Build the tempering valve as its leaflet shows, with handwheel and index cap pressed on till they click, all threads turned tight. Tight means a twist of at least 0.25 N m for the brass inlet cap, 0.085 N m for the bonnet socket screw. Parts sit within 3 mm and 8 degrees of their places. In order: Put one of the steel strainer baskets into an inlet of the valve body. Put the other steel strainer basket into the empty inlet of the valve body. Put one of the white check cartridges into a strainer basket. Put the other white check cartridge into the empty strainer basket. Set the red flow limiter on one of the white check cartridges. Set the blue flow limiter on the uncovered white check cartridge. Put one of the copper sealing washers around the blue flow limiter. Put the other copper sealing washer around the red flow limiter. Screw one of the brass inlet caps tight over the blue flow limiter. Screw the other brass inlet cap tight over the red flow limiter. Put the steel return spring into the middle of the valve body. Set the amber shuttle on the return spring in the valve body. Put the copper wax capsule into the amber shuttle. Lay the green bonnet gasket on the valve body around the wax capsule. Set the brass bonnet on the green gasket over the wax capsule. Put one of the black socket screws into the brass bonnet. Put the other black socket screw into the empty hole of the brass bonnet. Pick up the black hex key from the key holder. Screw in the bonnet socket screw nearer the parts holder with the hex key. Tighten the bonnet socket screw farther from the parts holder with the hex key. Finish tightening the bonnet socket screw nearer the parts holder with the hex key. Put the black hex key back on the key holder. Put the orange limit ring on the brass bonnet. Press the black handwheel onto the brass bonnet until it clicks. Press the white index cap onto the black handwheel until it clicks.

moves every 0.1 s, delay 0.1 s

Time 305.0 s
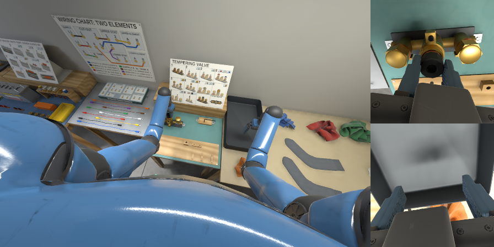C559 R614686343500600500598500482094e576641274 L471692382500600500590500457037e459638304 E511560

L499513499
L499516499
L499517499
L499518499
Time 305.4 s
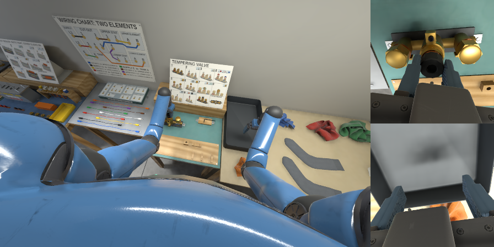C559 R613686344500600500598500482094e576641275 L471693383500600501590501457037e458638305 E511560

hold
hold
L499512499
L499507499
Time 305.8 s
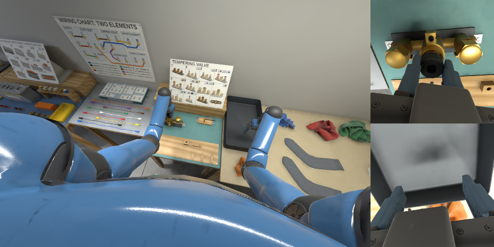C559 R613686344500600500598500482094e576641275 L471693383500600501590500457037e458638305 E511560

L500503499
L500500499
L500499499
hold
